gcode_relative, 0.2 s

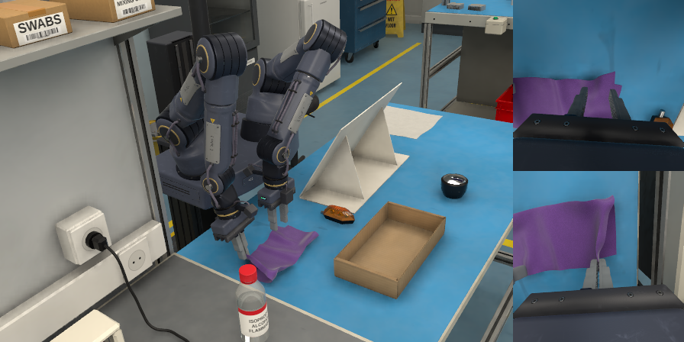R 299 -271 37, 20 6 -98, 4 -100 -5, 3. L 295 -110 43, 0 0 -100, 0 100 0, 37. Base. Camera 1096 -1091 880, -59 66 -47, 78 63 -8

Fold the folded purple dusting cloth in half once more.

T1 G91 G1 X0.0 Y0.0 Z0.0 A0.0 B0.0 C0.0 S0.0
T2 G91 G1 X-4.8 Y-0.6 Z-6.3
